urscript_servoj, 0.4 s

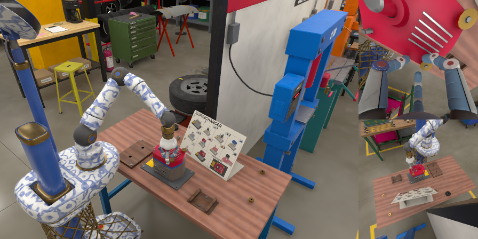R joints -2 44 -69 115 50 58 -4, 324 -312 180, 0 0 -100, 5 -100 0, 38, tips 0 -29 147, 23 4 144, -25 14 147. Torso joints 588. Base. Camera -464 -991 1124, 66 51 -55, 61 -79 0
servoj([-0.0370, 0.7687, -1.2020, 2.0006, 0.8672, 1.0173, -0.0769])
rq_move(188)
set_thumb([0.000, -0.029, 0.147])
set_index([0.023, 0.004, 0.144])
set_middle([-0.025, 0.014, 0.147])
set_torso([0.588])
set_base([0.000, 0.000, 0.0000])

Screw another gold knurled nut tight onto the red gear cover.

servoj([0.0149, 0.7980, -1.1730, 1.9402, 0.8747, 1.0353, -0.0715])
rq_move(176)
set_thumb([0.000, -0.028, 0.146])
set_index([0.028, 0.015, 0.147])
set_base([0.000, 0.000, -0.0003])
